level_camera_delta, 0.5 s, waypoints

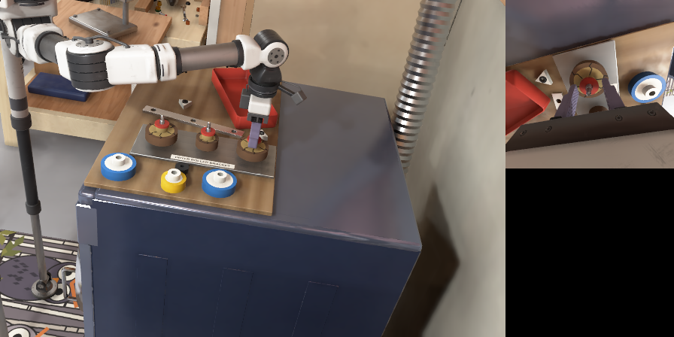R 105 693 1072, 0 100 0, -9 0 -100, 45. Base. Camera 773, 9 59 80, 99 -15 0

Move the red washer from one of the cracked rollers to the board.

R500501500500500500460 B500500500
